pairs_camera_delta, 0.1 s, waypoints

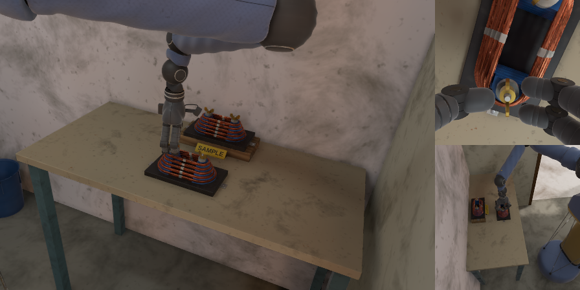R -146 9 1156, -8 85 51, -10 51 -86, 24, tips 0 -24 158, 15 23 160, -15 23 160. Base. Camera 702, 9 -86 -51

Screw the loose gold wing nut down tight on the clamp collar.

position x=+0 y=+0 z=+0 rotation rx=+0.0 ry=+0.4 rz=+0.6 grip=-10 thumb thumb_x=+0 thumb_y=+5 thumb_z=+1 index index_x=+0 index_y=-4 index_z=+0 middle middle_x=+0 middle_y=-4 middle_z=+0 | base forward=+0 left=+0 turn_left=+0.0
